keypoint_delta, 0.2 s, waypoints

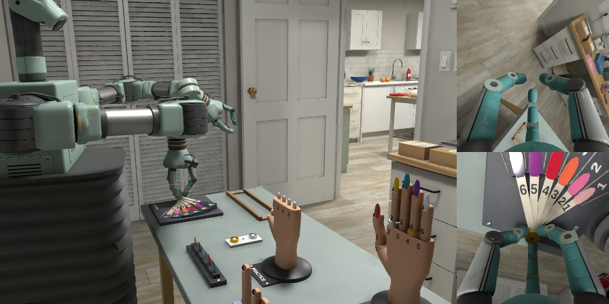R -170 398 1211, 0 100 0, -97 0 -22, 18, tips 0 -17 146, 14 6 146, -16 9 146. L 3 230 1520, 64 64 42, 63 -75 20, 26, tips 0 21 146, 18 -11 147, -18 -11 147. Base. Camera 1201, -1 21 98, 100 3 0

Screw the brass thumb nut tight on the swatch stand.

R499499501486500487515501513t500516492i478498489m517482487 L500500500503496501497503499i500500500m501499500 B500500500
